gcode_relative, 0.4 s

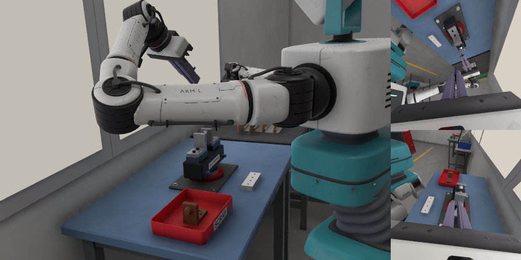R 529 -35 1032, -36 74 -57, 90 43 -1, 9. L 443 132 1212, 15 -73 -67, 99 12 8, 4. Base. Camera -344 812 1355, 73 -63 -27, -66 -75 -6

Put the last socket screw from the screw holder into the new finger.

T1 G91 G1 X8.1 Y6.4 Z-13.5 A0.0 B0.1 C-0.2 S0.0
T2 G91 G1 X0.0 Y0.0 Z0.0 A0.0 B0.0 C0.0 S0.4
